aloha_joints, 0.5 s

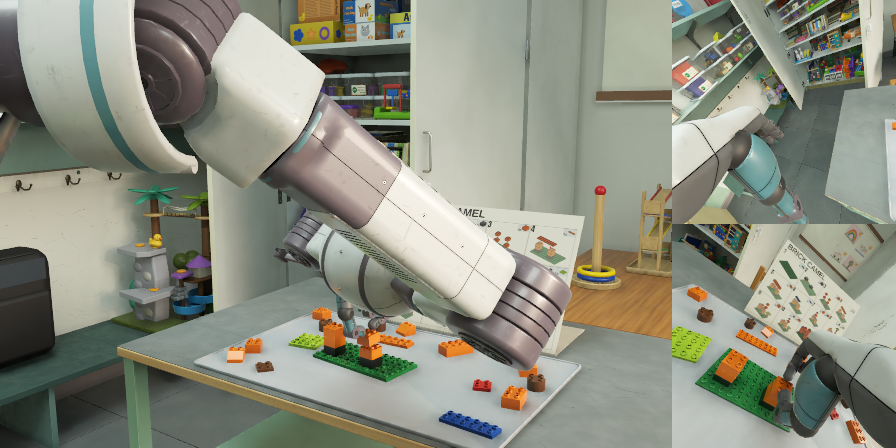R joints 49 44 -52 109 7 -91 79, 684 -270 76, 7 -12 -99, 84 -52 12, 7, tips 24 39 133, 26 76 135, 9 56 79. L joints 94 51 -59 118 54 -106 73, 683 237 465, 0 0 -100, -93 -37 0, 119, tips 22 14 152, 30 -130 154, 6 -130 154. Torso joints 520. Camera -559 -514 522, 96 23 -18, 24 -97 -1
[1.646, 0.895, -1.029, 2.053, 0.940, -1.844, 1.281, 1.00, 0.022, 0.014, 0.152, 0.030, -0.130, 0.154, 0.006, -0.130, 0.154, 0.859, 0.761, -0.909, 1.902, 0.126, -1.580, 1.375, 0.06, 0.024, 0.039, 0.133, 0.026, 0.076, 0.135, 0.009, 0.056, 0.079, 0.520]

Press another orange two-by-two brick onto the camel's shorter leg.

[1.646, 0.894, -1.029, 2.052, 0.940, -1.844, 1.281, 1.00, 0.022, 0.014, 0.152, 0.030, -0.130, 0.154, 0.006, -0.130, 0.154, 0.852, 0.768, -0.909, 1.893, 0.126, -1.553, 1.368, 0.00, 0.024, 0.046, 0.131, 0.028, 0.069, 0.132, 0.009, 0.055, 0.080, 0.520]
